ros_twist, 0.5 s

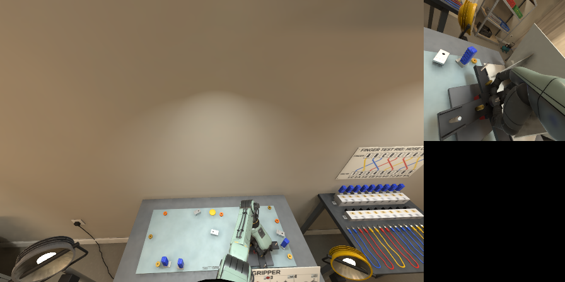R 467 -231 84, -10 10 -99, -71 -71 0, 6, tips 11 38 129, 34 72 131, 8 54 89, -13 49 80. Base. Camera 117 6 1068, 80 5 -60, 7 -100 0

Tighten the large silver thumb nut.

twist: {linear: {x: 0.000, y: 0.000, z: 0.000}, angular: {x: 0.00, y: 0.00, z: 0.00}}
gripper: {position: 0.000}
thumb: {thumb_x: 0.019, thumb_y: -0.004, thumb_z: 0.001}
index: {index_x: -0.012, index_y: 0.003, index_z: 0.000}
middle: {middle_x: 0.000, middle_y: 0.000, middle_z: 0.000}
ring: {ring_x: 0.000, ring_y: 0.000, ring_z: 0.000}
cmd_vel: {linear: {x: 0.000, y: 0.000}, angular: {z: 0.000}}
